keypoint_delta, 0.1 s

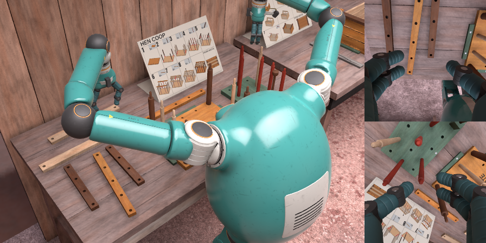R 298 841 1507, -2 100 -2, -9 -2 -100, 30, tips 0 -24 145, 12 23 147, -12 22 146. L -267 855 1075, -1 100 0, 79 1 62, 56, tips 0 37 146, 12 -36 147, -12 -36 147. Base. Camera 1179, -1 65 76, 100 1 0

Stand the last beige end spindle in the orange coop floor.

R528507543501499509501500500t500500500i500500500m500501500 L500500500496500498503500503t500500500i500500500m500500500 B500500500
